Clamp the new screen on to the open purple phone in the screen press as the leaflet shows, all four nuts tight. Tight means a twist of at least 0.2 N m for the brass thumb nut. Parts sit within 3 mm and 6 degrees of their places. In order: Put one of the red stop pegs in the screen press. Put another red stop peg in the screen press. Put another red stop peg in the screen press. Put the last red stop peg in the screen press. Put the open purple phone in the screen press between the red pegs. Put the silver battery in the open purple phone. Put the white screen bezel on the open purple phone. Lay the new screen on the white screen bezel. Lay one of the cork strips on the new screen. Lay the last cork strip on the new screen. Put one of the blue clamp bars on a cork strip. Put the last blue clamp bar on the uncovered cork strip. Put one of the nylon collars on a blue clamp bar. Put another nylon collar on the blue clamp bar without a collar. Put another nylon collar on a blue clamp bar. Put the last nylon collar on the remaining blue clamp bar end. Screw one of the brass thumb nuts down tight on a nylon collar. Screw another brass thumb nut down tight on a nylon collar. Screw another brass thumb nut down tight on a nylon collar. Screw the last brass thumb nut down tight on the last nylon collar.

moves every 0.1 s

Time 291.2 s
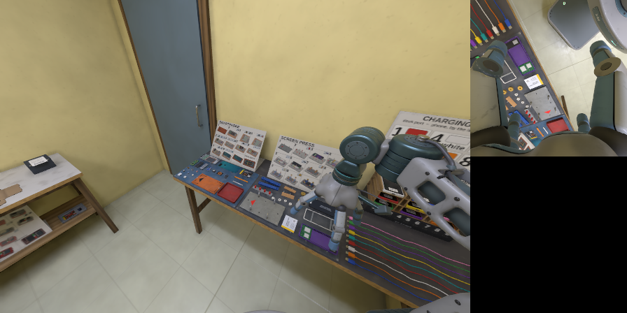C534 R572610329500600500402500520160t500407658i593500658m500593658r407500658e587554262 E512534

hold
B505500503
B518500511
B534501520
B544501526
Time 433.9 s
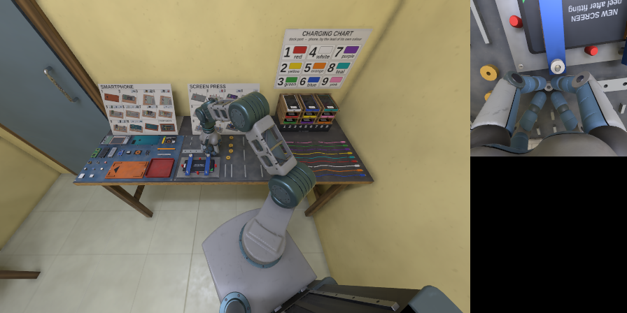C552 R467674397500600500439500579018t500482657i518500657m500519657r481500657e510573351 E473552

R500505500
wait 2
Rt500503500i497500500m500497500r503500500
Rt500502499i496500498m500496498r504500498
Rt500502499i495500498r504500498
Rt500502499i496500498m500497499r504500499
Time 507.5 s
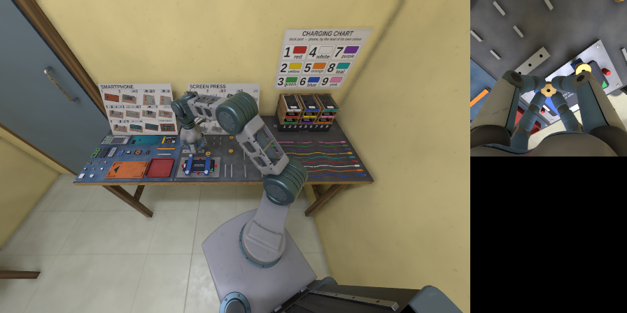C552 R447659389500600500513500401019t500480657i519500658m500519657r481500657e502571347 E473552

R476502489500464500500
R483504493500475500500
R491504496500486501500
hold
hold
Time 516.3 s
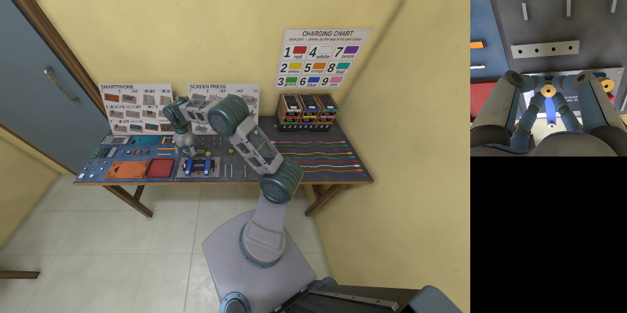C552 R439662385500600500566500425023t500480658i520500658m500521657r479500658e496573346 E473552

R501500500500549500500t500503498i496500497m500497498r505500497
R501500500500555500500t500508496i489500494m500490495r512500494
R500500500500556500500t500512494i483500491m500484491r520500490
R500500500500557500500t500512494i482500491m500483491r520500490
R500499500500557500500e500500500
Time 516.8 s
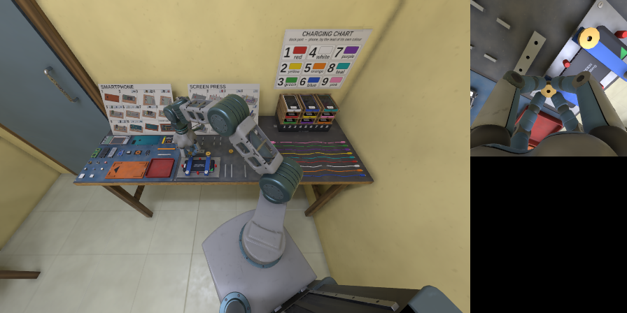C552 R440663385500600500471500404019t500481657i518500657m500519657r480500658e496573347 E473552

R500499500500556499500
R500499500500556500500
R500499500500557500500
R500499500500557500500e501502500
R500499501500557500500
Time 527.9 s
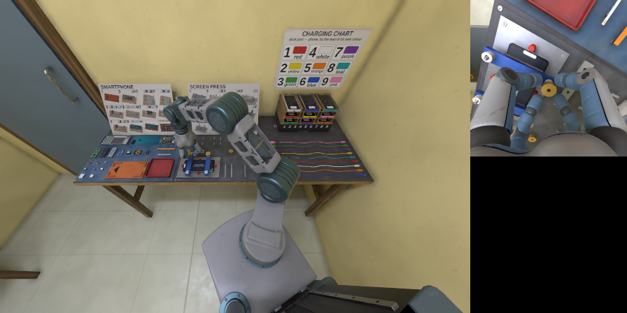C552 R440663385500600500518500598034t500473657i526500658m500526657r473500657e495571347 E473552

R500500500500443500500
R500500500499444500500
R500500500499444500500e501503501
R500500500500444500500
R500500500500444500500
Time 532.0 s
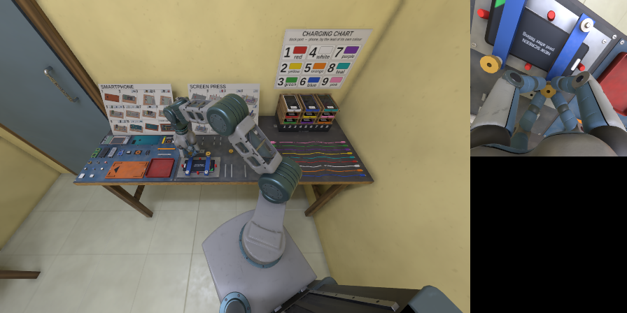C552 R439663385500600500407500538018t500481656i518500657m500519657r480500657e495572347 E473552

R501499501500557500500
R501499501500557500500e501499500
R501499501500557500500
R501499500500557500500
R501499500500556500500
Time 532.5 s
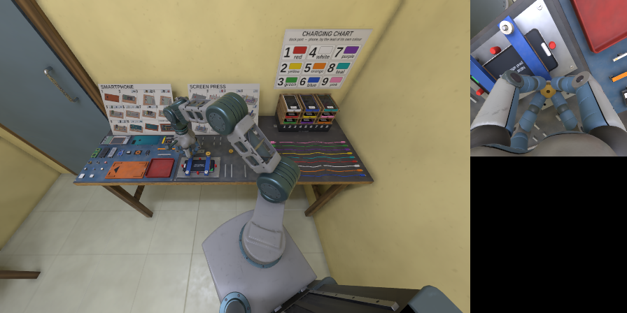C552 R439663385500600500486500599018t500481656i518500657m500519657r480500657e495571347 E473552

R501499500500556500500e500499500
R501499500500557500500
R501499500500557500500
R501499500500556500500e500499500
R501499500500556500500
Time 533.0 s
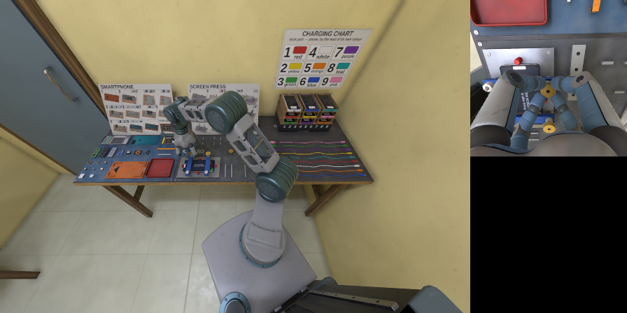C552 R439663385500600500578500562018t500481656i518500657m500519657r480500657e494570347 E473552

R501499500500557500500
R501499500500557500500
R501499499500556500500e502500499
R501499499500552500500
R500499500500534500500
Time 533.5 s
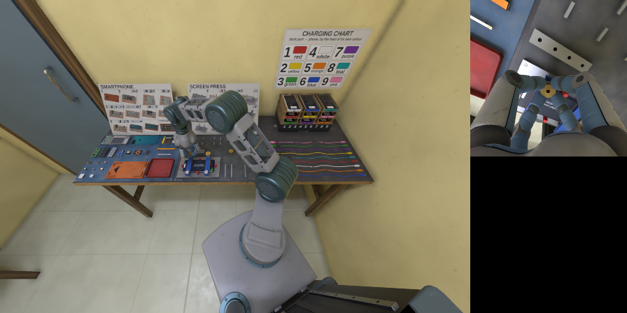C552 R440663385500600500597500474018t500481656i518500657m500518657r480500657e494570347 E473552

R500499500
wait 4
R500498500
hold
hold
R500498499500499500500t500504498i491500496m500491496r509500496
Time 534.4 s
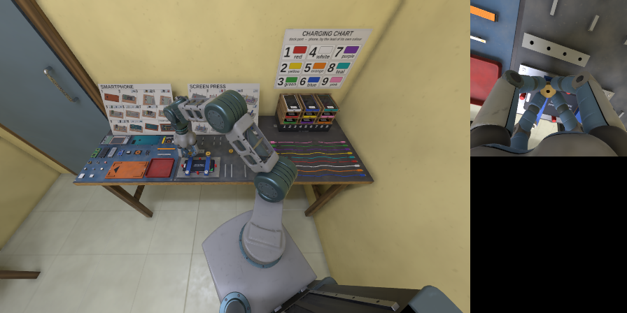C552 R440663385500600500590500456019t500481656i518500657m500519657r480500657e494570347 E473552

R500498499500497500500t500499500i501500500m500499500r501500500
R500498500500490500500t500498500i502500500m500502500r498500500
R500498500500481500500t500496500i504500500m500504500r496500500
R500499500500464500500t500496499i504500499m500504499r495500499
R500500500500448500500t500498500
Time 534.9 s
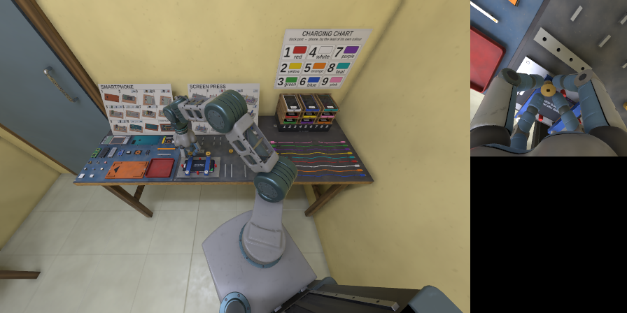C552 R439663385500600500599500485027t500477656i522500658m500522658r477500657e494570347 E473552

R500501500500441500500t500499501i504500500m500504500r498500500
R501501500500440500500t500499501e502503500
R501500500499439500500t500498500r499500500
R500500500499439500500t500498500r499500500
R500500500500439500500
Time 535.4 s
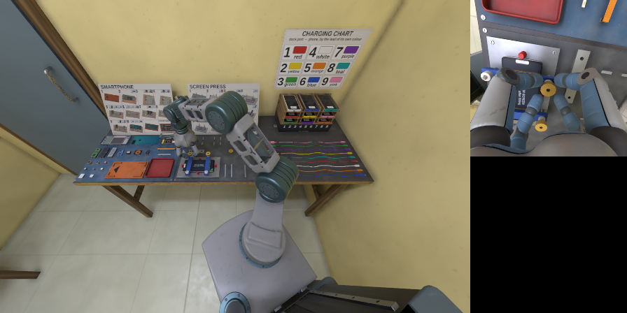C552 R439663385500600500548500587033t500474657i526500657m500526658r474500657e494570347 E473552

R500500499500439500500e502504499
R500499500500440500500
R500500500500440500500
R500500500500439500500
R500500500500439500500
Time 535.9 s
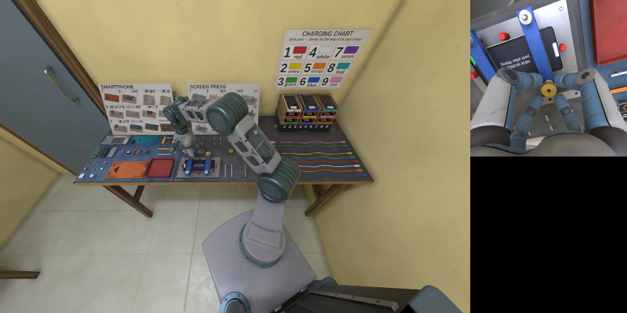C552 R440663385500600500442500582033t500474657i526500657m500526658r474500657e495571346 E473552

R500500500500439500500e501504500
R500500500500439500500
R501500500500440500500
R500500500500440500500
R499500500500439500500
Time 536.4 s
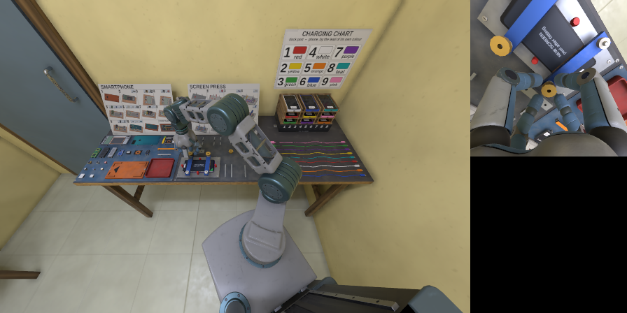C552 R440663385500600500401500484033t500474657i526500657m500526658r474500657e495572346 E473552

R500499500500439500500e501504500
R500499500500440500500
R501500500500440500500
R499501500500439500500
R500500500500439500500
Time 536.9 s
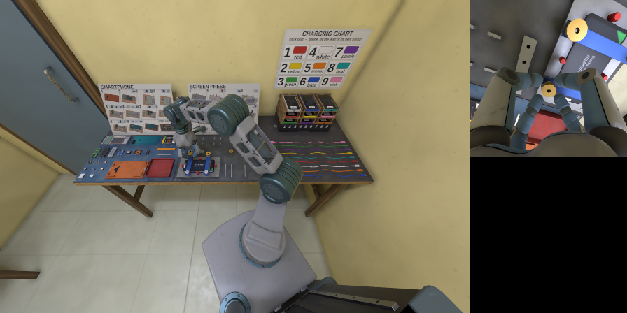C552 R440663385500600500471500404034t500474657i526500657m500526658r474500657e495573347 E473552

R500500500500439500500e500503500
R500500499501439500500
R500500499501439500500
R500499500500444500500
R500500500500464500500
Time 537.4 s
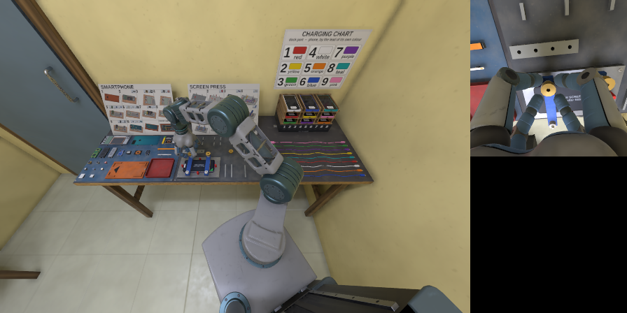C552 R439663385500600500569500428034t500474657i526500657m500526658r474500657e495574346 E473552

hold
hold
hold
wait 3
R500501501
hold
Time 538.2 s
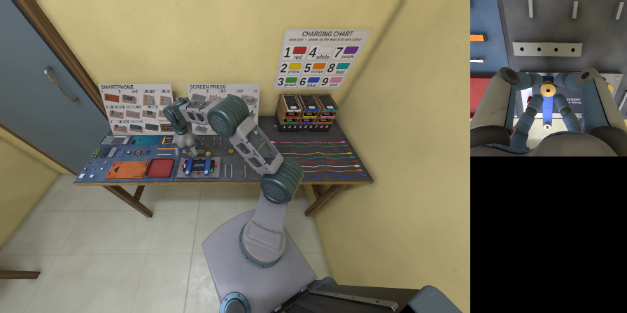C552 R440663385500600501572500431034t500474657i526500657m500526658r474500657e495574346 E473552

R500500500
hold
Rt500504501i495500500m500495500r504500501
R500500500499501500500e503504500
R500500500500505500500t500505500i495500500m500494500r504500500
R500500500500519500500t500506500i495500500m500494500r506500500
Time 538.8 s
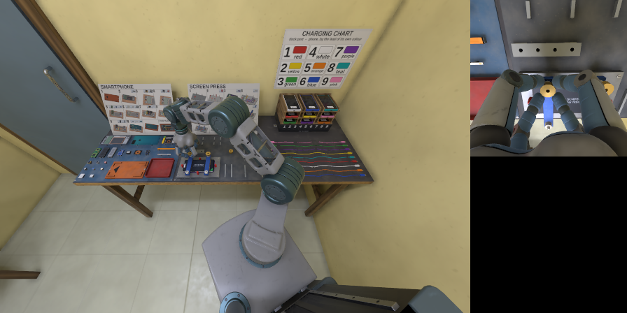C552 R439663385500600500568500427024t500478658i521500658m500521658r477500658e496574346 E473552

R500500500500534500500t500506500i495500500m500494500r506500500
R500500500500544500500t500502499i498500499m500498499r502500499
R500500500500548500500t500507495i489500494m500488493r511500494
R500500500500550500500t500513492i480500488m500478487r520500488
R500500500500551500500t500517490i474500484m500473483r526500484e501502500
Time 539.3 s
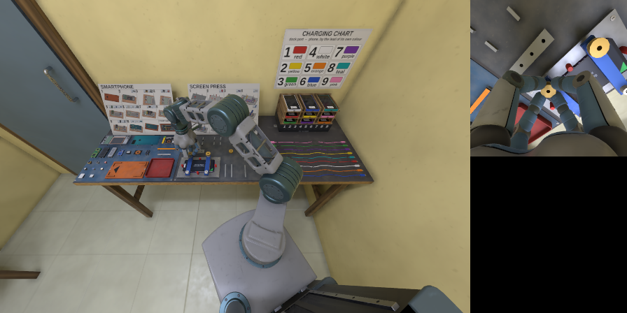C552 R440663385500600500491500400018t500481656i518500657m500519657r481500657e495573346 E473552

R500499500500552500500i475500485m500474484r525500485
R500498500500552500500t500516492r524500486
R500499500500551500500
R500499501500551500500
R500499501500551500500
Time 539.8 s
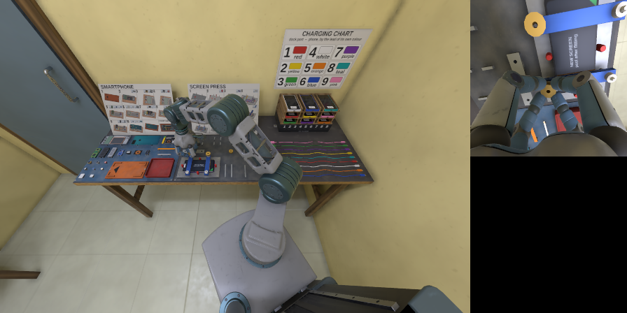C551 R439664385500600500419500441018t500482656i518500657m500518657r481500657e495573347 E473552

R501499501500551499500e500501500
R501499501500551500500
R501499501500552500500
R501499501500552500500
R501499501500551500500
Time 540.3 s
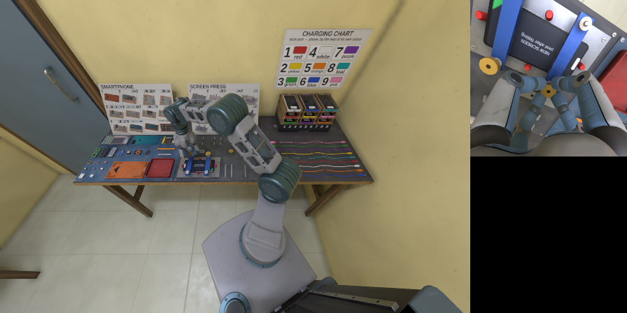C552 R440664385500600500408500540018t500481656i518500657m500518657r481500657e495572347 E473552

R501498500500551500500e499500501
R501499500500551500500
R501499500500551500500
R501499500500551500500
R501499500500552499500e499501500
